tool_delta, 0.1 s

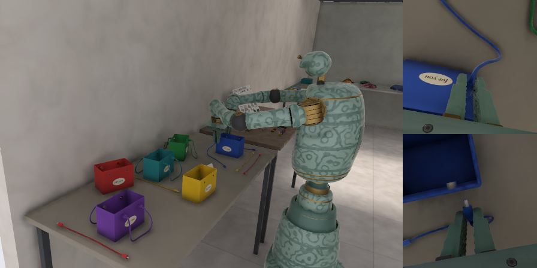R 207 589 1833, -8 99 -14, -88 0 47, 11. L 126 590 1683, 7 99 13, -88 0 47, 11. Base. Camera 688, 2 31 95, 100 -6 0

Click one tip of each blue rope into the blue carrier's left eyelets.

R504489501501500500490 L494488501501499501489 B500500500
